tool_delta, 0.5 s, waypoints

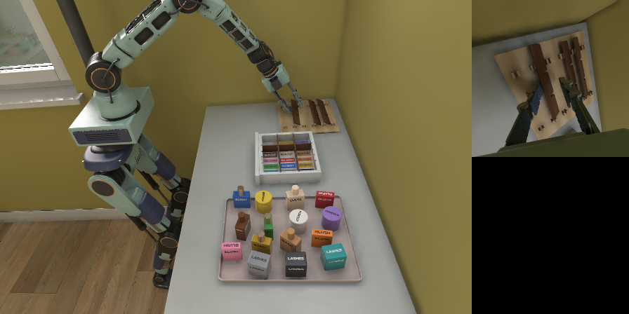R 176 724 1144, 50 87 -4, 86 -50 -7, 43. Base. Camera 1589, -6 65 76, 100 10 0

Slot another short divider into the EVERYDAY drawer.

R500500500500500500457 B500500500
